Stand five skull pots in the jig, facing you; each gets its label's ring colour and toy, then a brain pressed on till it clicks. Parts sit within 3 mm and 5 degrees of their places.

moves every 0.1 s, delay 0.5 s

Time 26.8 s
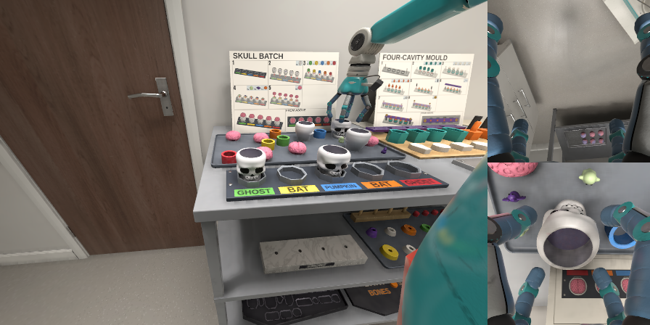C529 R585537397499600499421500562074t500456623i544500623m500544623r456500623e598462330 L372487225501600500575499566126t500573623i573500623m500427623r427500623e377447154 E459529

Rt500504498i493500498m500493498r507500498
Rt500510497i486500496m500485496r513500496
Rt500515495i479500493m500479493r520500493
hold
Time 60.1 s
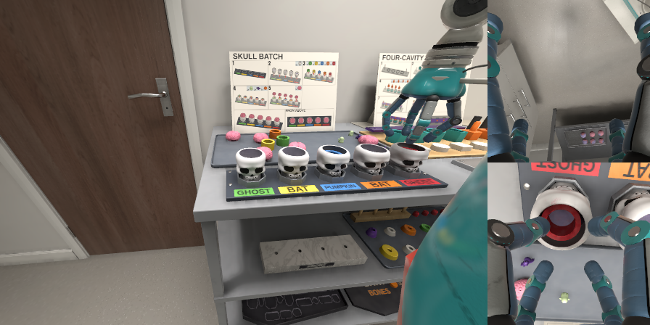C529 R585529337500600500417500556048t500469623i531500623m500531623r469500623e619437287 L372487225501600500575499566126t500573623i573500623m500427623r427500623e377447155 E459529

R446502541501484501500
R448513539501484501500e456527542
R453523535501486500500e455525535
R465523525501490500500e462519525
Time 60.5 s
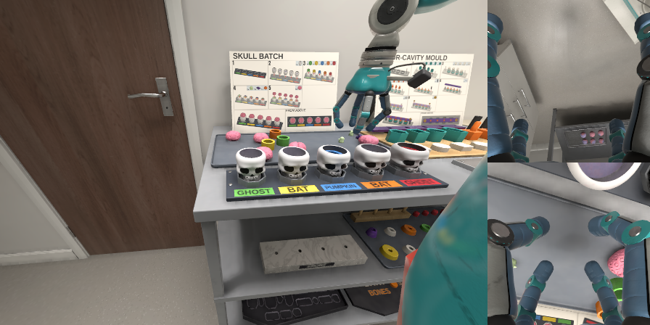C529 R563529354500600500407501536049t500469623i531500623m500531623r469500623e612446310 L372487225501600500575499566126t500573623i573500623m500427623r427500623e377447154 E459529

R479518515501494500500e476514514
R491509507501497500500
hold
hold
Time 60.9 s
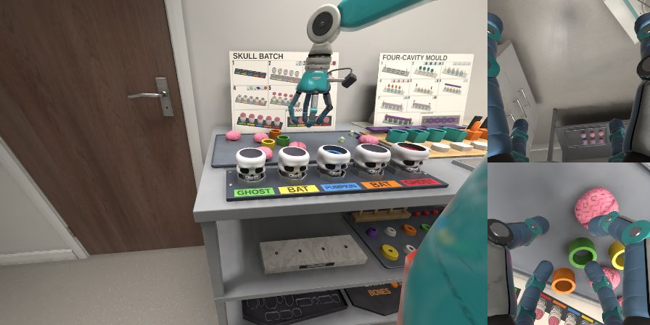C529 R540532372500600499401500512050t500468623i531500623m500531623r469500623e595458331 L372487225501600500575499566126t500573623i573500623m500427623r427500623e377447154 E459529

hold
hold
R501502499
R501505499
